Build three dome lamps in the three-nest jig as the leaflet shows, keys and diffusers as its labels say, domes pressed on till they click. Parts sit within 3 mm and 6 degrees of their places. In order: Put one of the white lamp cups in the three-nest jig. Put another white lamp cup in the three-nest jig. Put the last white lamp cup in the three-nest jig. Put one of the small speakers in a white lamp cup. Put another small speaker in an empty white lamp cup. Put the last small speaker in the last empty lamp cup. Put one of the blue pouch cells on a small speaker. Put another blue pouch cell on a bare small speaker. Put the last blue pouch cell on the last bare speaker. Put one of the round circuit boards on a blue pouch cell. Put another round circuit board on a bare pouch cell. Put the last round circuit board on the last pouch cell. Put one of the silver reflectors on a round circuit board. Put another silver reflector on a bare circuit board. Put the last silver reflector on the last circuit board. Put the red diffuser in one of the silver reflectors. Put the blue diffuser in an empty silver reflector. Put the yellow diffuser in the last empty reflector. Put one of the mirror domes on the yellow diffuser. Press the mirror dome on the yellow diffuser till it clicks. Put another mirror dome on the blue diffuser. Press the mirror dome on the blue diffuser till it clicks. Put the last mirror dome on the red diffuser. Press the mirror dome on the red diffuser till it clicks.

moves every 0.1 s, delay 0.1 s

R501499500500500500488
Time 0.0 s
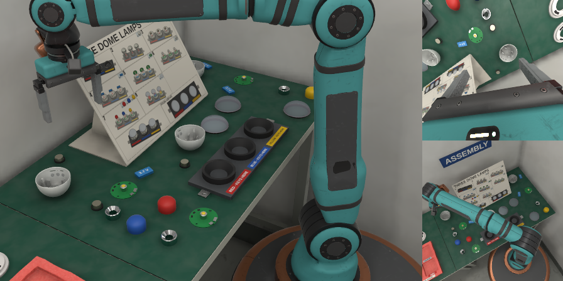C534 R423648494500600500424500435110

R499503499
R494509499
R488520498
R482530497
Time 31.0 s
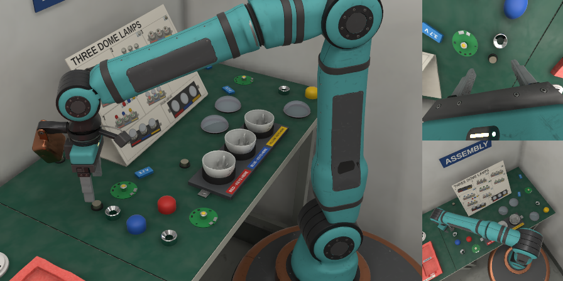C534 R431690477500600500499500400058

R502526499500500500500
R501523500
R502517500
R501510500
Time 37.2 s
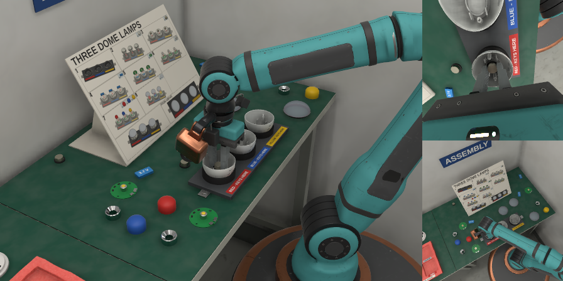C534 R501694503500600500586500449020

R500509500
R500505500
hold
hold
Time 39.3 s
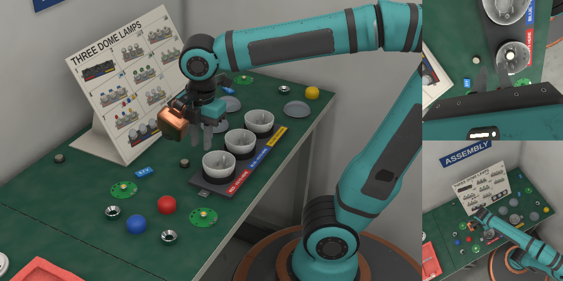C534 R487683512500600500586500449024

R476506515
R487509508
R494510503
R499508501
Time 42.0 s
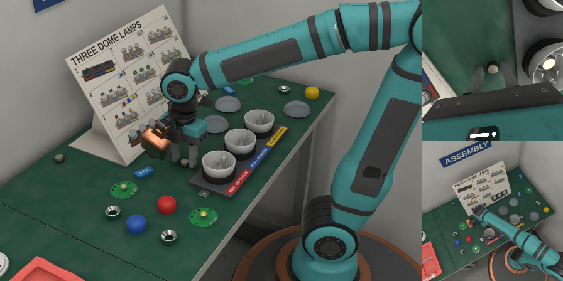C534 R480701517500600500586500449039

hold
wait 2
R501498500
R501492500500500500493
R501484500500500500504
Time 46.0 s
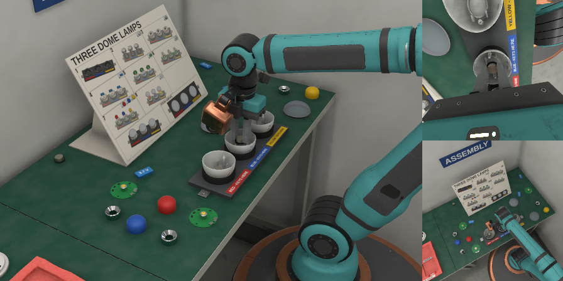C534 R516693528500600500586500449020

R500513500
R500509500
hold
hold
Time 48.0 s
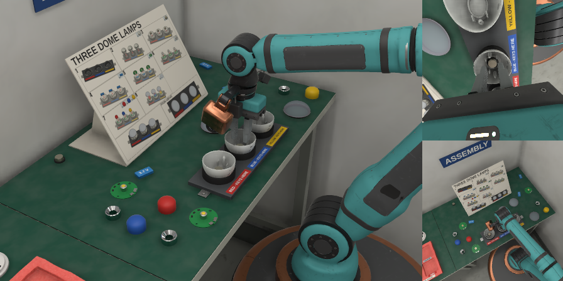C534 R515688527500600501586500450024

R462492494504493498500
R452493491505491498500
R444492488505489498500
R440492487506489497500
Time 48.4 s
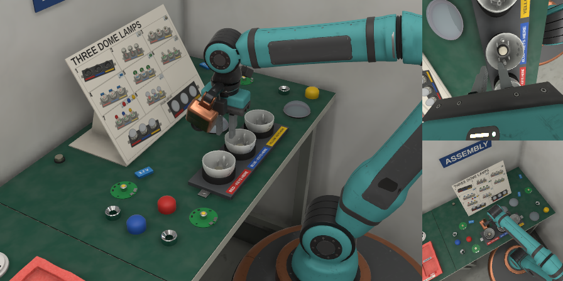C534 R502685525502600506591500458024

R438491486507488497500
R437492485507488498500
R438492484507488499500
R438492484507488499500
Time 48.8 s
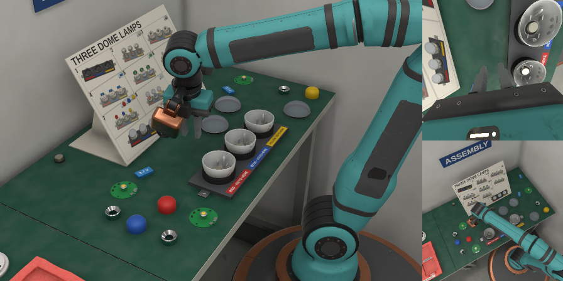C534 R479682521505599515596500472024

R438493485507488499500
R437494486506488499500
R437496488506488500500
R437497489506487500500
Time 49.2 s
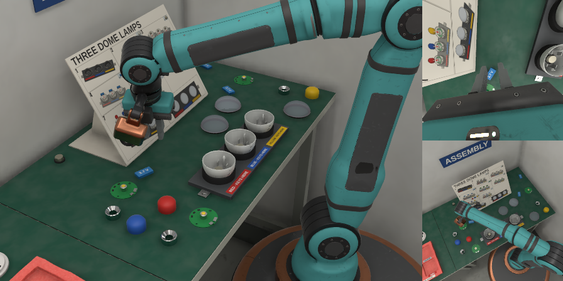C534 R457680516504597524599500486024

R436498491506487500500
R436498492505487500500
R435499494505487501500
R436500496503487501500
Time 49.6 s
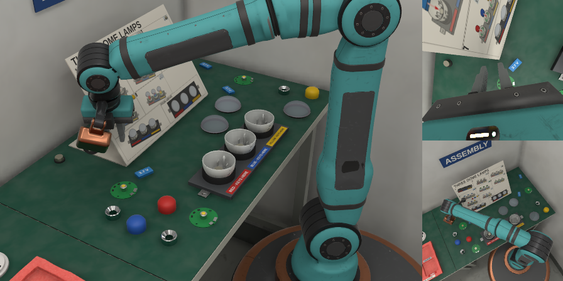C534 R433680513500595531600499502024

R436501499502487501500
R439502505499489501500
R445503512495492500500
R457504518491496499500
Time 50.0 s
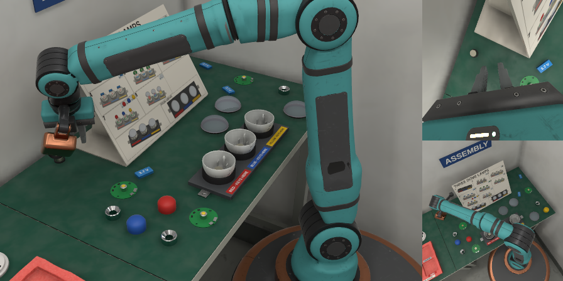C534 R410681513495595532599499517024

R471505522488499498500
R484506521488501499500
R494507517490502499500
R499508511493502499500
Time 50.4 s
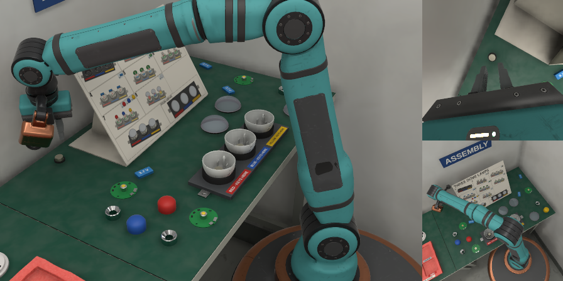C534 R400683521497598518598500518024

R501510505
R501508502
R502504500
hold
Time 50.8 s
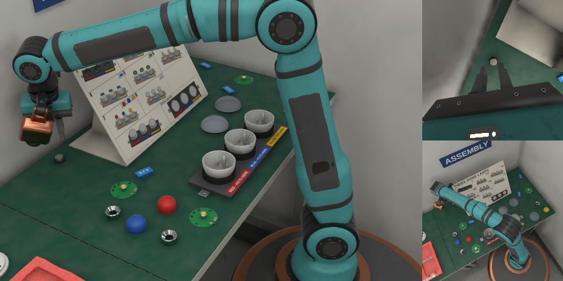C534 R400687523498599513599500517024

hold
hold
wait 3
R502497500
hold
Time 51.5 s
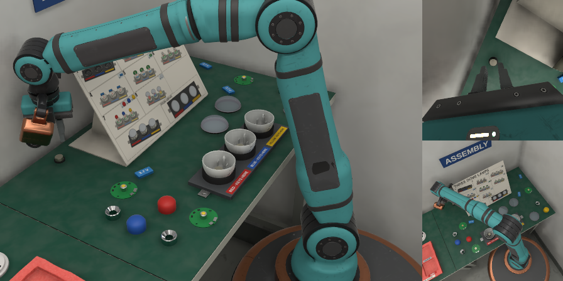C534 R400687523498599514599500517024

hold
hold
hold
R501507500500500501515
R501516499
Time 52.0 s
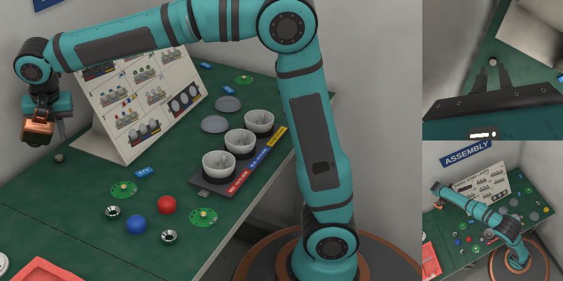C534 R400687523498599514599500517029

R501528499
R501532499
R501528500
R501519500
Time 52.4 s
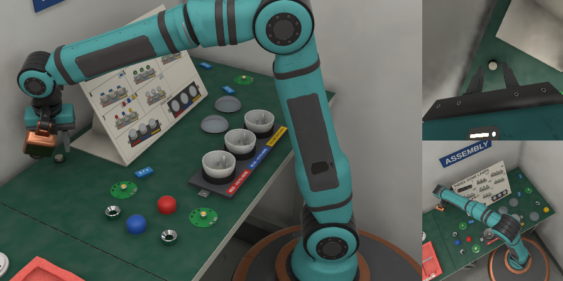C534 R400698523497599514599500517039

R501509500
hold
hold
hold
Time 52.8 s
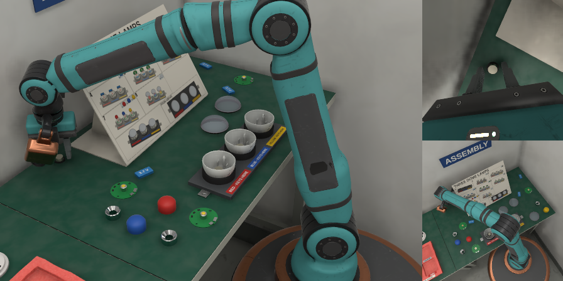C534 R400700523497599514599500517039

R501499500500500500476
hold
hold
hold
R502497499
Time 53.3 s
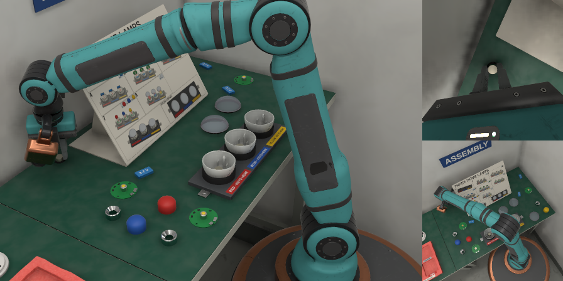C534 R400701523497599514599500517020

R502492499501500500493
R503487497502500500504
R507485492505500501500
R513487485508500502500
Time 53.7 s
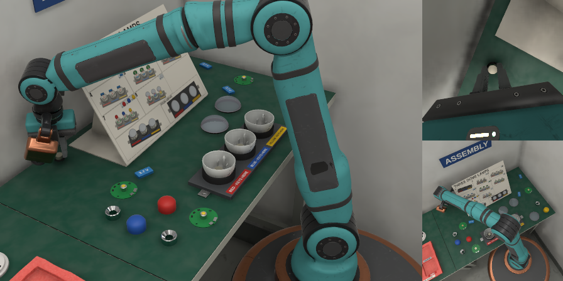C534 R400698522497599516599500517020

R523487477513501502500
R534486473515502503500
R547483475513504502500
R557482482508506501500
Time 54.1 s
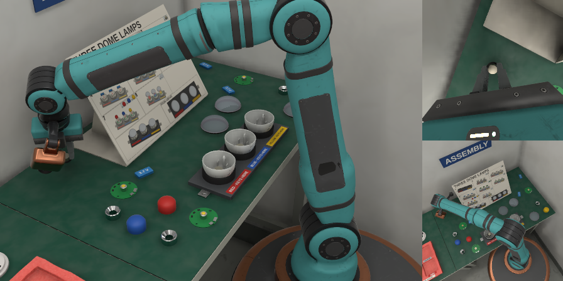C534 R411693513495595532599500515020

R564482489500508500500
R567484495494509499500
R568486500490509499500
R567488506489510499500
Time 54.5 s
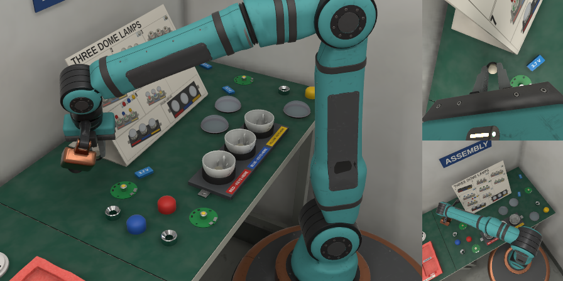C534 R433688510498596529600501505020

R566490514490510499500
R564491521492511500500
R563492526494511500500
R562493528496511500500
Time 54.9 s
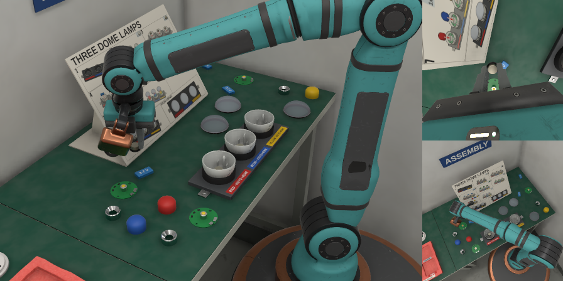C534 R456685516501598519600501492020

R562494529498511500500
R561494529499511500500
R562494530499511500500
R562494530499511499500
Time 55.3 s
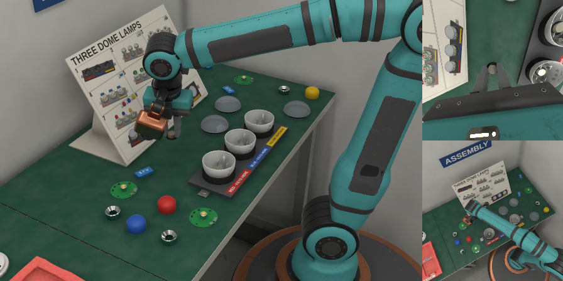C534 R478683526503599516598501478020

R561494530499511499500
R561495530500511499500
R561496530500511500500
R561496531501511500500
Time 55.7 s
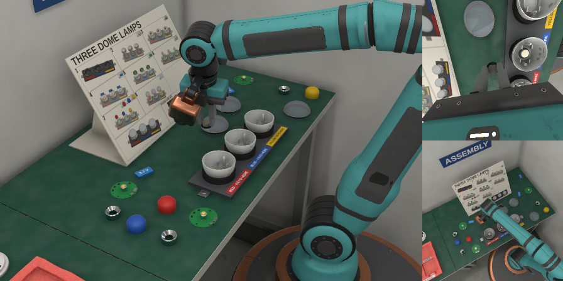C534 R500682537505599513594500465020

R559496530500510500500
R557495530501510499500
R552495527500509499500
R545495524501508499500
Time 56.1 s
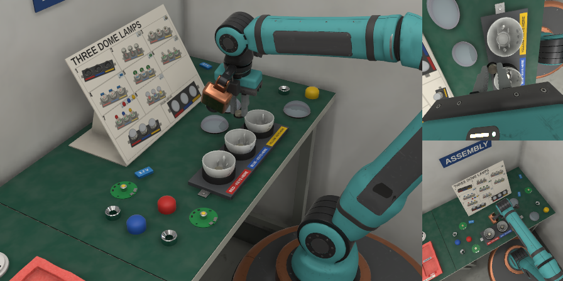C534 R520681547506599512589500454020

R534498518
R523503512501503499500
R512506507
R504508503500501500500
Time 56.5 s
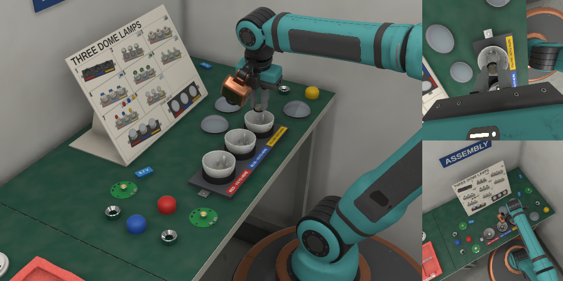C534 R530681552507599512586500450020

R500506502
hold
R500500500
hold
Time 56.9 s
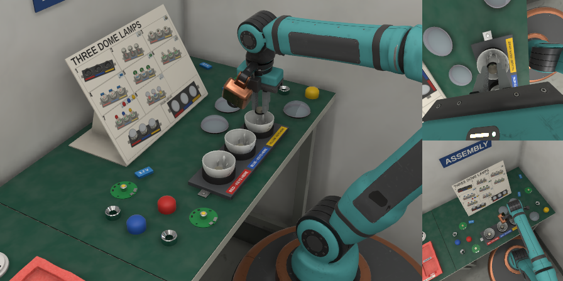C534 R530683552507599512586500449020

hold
hold
hold
R499500500
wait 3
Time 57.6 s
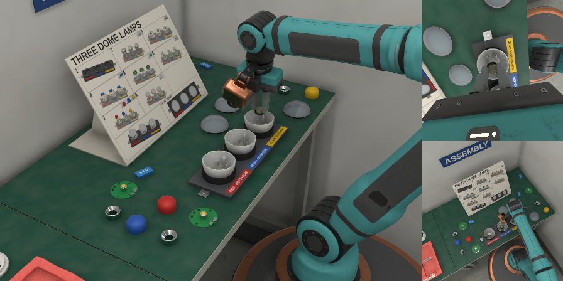C534 R530683552507599512586500449020

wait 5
R500507500
R500515501
R501524500
R501527500
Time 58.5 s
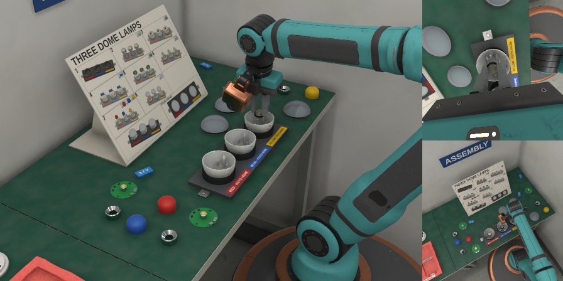C534 R530688552507599512586500449020

R500524500
R500519500
R500513500
R500510499
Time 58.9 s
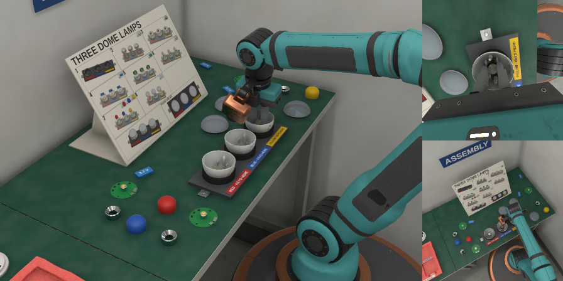C534 R530695552507599512586500449020

hold
R500502500
hold
hold
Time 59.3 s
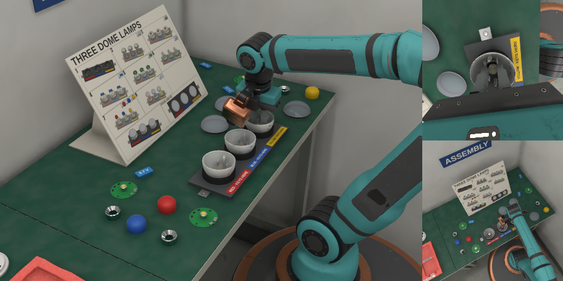C534 R530697552507599512586500449020

R500500500500500500510
R500500500500500500504
hold
hold
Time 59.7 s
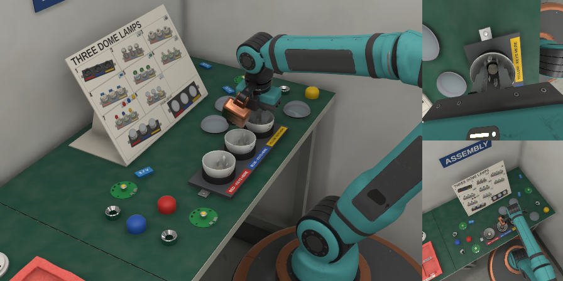C534 R530697552507599512586500449024

R501495499
R501487499
R500477500
R500471501500501500500
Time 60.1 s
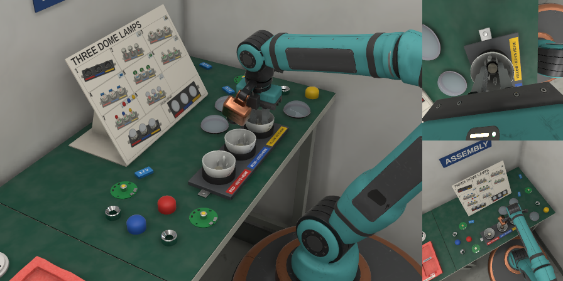C534 R530693552507599512586500449024

R499471504500505500500
R497476511500511500500
R494483519499519500500
R491488527498527501500
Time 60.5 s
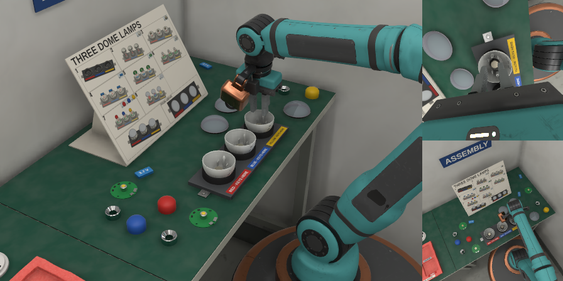C534 R529684555508599511580500440024

R490491533498534502500
R489493536499537502500
R488494538499538502500
R488495538499538502500
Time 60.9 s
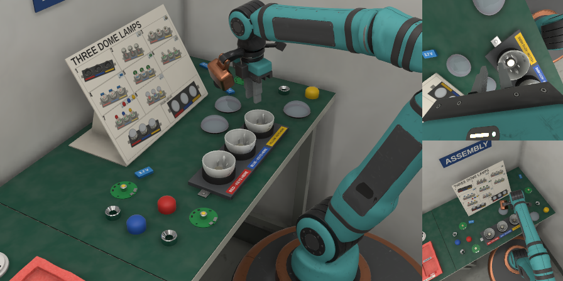C534 R526682568509599505547500412024

R488496538499539502500
R488497538500539502500
R488498538501539502500
R488499538501539503500
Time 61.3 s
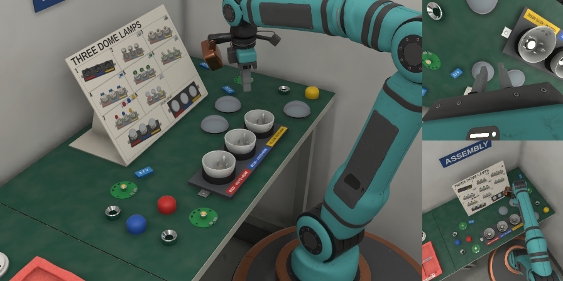C534 R521681582507600499501499400024

R488499538501539503500
R488500538501538503500
R487501538502538502500
R487502539502538502500
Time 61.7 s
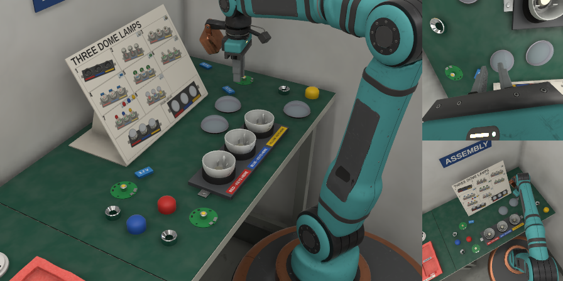C534 R517681596503600498454499411024

R488504538502537502500
R490505535502534502500
R492507528502528501500
R494508520502521501500
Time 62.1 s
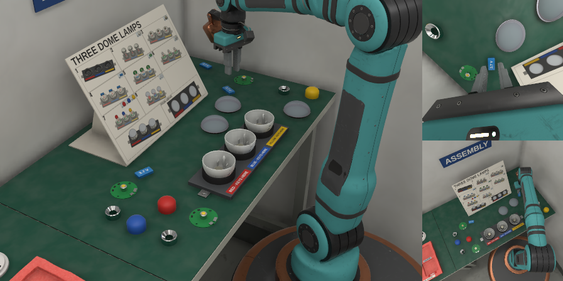C534 R513683609500600499421500438024

R496510512501513501500
R498510505
R499508501501502500500
hold
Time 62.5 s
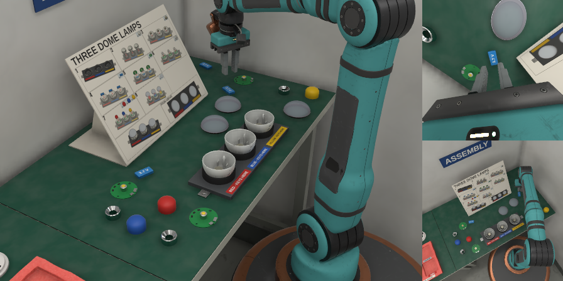C534 R512687612500600500415500448024

R500501499
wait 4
R501498499
hold
hold
